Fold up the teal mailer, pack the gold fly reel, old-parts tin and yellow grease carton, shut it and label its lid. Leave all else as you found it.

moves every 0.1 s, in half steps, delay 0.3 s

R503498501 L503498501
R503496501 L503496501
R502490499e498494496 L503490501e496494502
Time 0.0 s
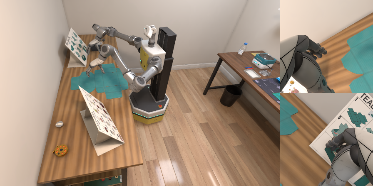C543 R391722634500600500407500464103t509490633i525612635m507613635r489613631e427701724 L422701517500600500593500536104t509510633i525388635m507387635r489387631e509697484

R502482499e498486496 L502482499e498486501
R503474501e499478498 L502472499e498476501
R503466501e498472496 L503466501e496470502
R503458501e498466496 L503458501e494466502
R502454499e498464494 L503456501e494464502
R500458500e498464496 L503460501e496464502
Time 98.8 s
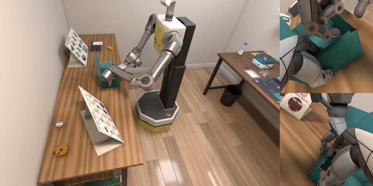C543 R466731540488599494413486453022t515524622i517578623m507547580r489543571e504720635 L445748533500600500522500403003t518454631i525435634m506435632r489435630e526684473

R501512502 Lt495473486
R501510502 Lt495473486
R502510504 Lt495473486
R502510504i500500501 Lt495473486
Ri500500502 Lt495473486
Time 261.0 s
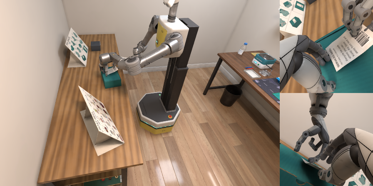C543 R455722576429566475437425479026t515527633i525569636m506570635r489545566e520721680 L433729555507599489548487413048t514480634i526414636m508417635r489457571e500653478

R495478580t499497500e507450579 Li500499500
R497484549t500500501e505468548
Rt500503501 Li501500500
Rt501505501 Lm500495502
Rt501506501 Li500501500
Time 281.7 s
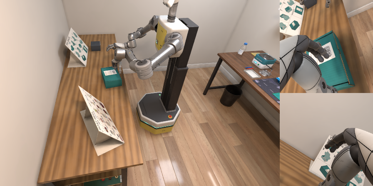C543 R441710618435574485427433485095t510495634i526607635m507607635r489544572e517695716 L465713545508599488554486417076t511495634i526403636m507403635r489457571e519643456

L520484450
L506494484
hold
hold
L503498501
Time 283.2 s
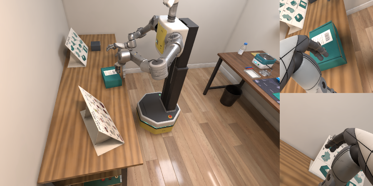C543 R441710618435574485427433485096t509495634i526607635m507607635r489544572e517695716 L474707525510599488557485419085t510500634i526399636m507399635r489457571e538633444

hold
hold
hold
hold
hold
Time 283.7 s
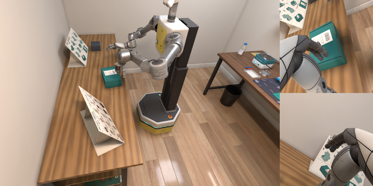C543 R441710618435574485427433485096t509495634i526607635m507607635r489544572e517695716 L474707525510599488557485419085t510500634i526399636m507399635r489457571e538633444

done
